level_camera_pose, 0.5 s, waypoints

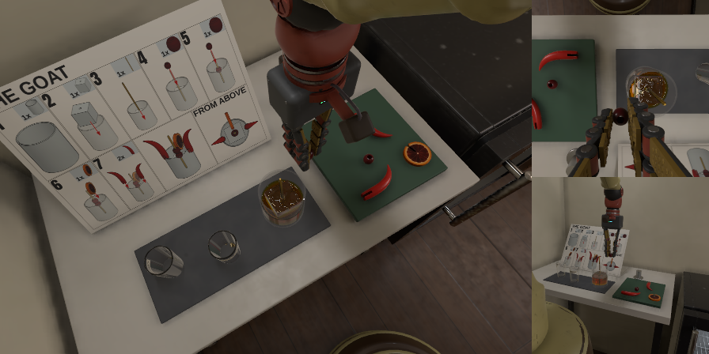R 33 440 244, 1 100 0, -85 1 -52, 18. Camera 610, -6 91 41, 100 7 0
R508610311501600500415501448018

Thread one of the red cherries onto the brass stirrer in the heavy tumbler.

R496607304501600499413500451016
